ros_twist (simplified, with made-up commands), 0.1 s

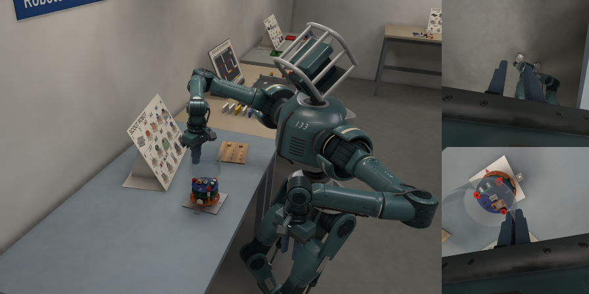R 436 -120 1069, 0 -1 -100, 87 49 0, 2. L 357 380 1022, 0 0 -100, 30 -95 0, 27. Base. Camera 932 1061 1819, -40 -79 -48, -90 43 4

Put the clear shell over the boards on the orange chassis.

right_twist: {linear: {x: 0.000, y: 0.006, z: -0.083}, angular: {x: 0.00, y: 0.00, z: 0.00}}
right_gripper: {position: 0.000}
left_twist: {linear: {x: 0.000, y: 0.000, z: 0.000}, angular: {x: 0.00, y: 0.00, z: 0.00}}
left_gripper: {position: 0.027}
cmd_vel: {linear: {x: 0.000, y: 0.000}, angular: {z: 0.00}}
